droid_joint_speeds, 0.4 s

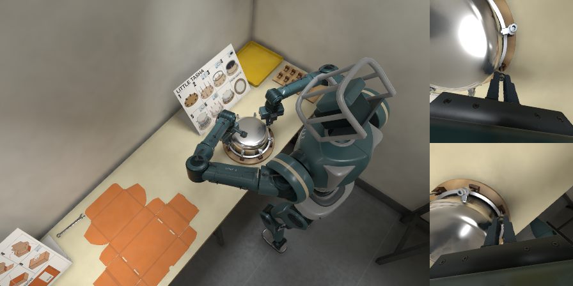R joints 63 29 -79 112 68 -97 108, 375 -73 104, 0 -1 -100, -47 -88 0, 10. L joints 86 40 -103 105 83 -76 -107, 432 157 104, 0 1 -100, -11 99 1, 10. Torso joints 474. Base. Camera -118 605 1381, 40 -27 -88, -65 -76 -6

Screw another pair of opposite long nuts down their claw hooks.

[-0.24, -0.05, 0.26, 0.00, -0.17, -0.20, 1.87, 1.00, 0.05, -0.01, -0.06, 0.00, 0.03, 0.04, -2.10, 1.00, 0.001, 0.000, 0.000, 0.000]
